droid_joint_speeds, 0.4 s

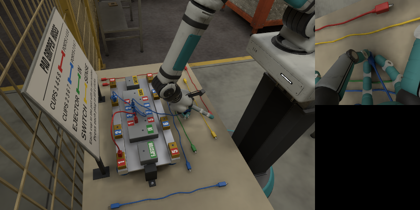R joints -3 55 103 -11 57 -10, 419 -21 27, -55 -20 -81, 75 31 -58, 19, tips 0 -6 147, 113 -37 129, 14 19 146, -14 18 146, -111 -36 131. Torso joints 806. Base. Camera 698 517 668, -16 -67 -73, -97 23 1

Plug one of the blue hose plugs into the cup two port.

[0.00, 0.00, 0.00, 0.00, 0.00, 0.00, 0.99, 0.000, -0.017, 0.002, 0.000, 0.000, 0.000, -0.016, -0.022, 0.000, 0.015, -0.017, 0.002, 0.000, 0.000, 0.000, 0.000, 0.000, 0.000, 0.000]
